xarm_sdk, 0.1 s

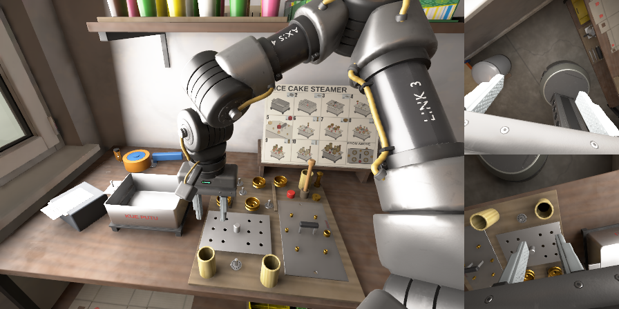R 426 -202 182, -1 0 -100, 64 77 0, 42. L 361 395 280, 0 0 -100, 10 -99 0, 110. Base. Head -34 32. Camera 125 -51 541, 70 -48 -53, -56 -83 0
right.set_servo_cartesian([426.2, -202.1, 181.8, -180.0, -0.4, 140.2])
right.set_gripper_position(323)
left.set_servo_cartesian([360.9, 395.1, 280.4, -180.0, 0.2, 6.0])
left.set_gripper_position(850)
base.move(0.0, 0.0, 0.0)
head.move(-34.4, 31.7)

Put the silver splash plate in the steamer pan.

right.set_servo_cartesian([437.3, -232.6, 147.3, -180.1, 0.2, 130.3])
left.set_servo_cartesian([360.4, 395.4, 280.4, -180.0, 0.2, 6.0])
base.move(0.2, 0.0, 0.0)
